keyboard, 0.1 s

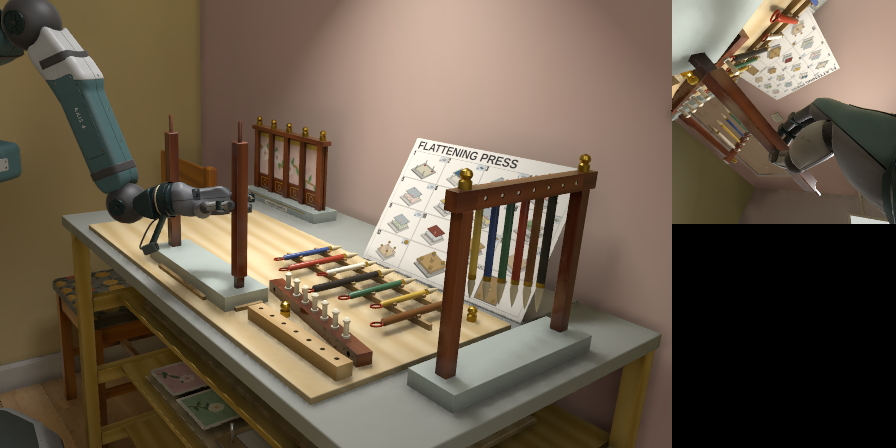R -157 273 1049, 61 -23 -76, 78 1 63, 15, tips 16 32 124, 24 62 125, 7 62 125. Base. Camera 462, 1 28 96, 100 -5 0

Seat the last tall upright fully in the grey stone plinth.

> f3 x15
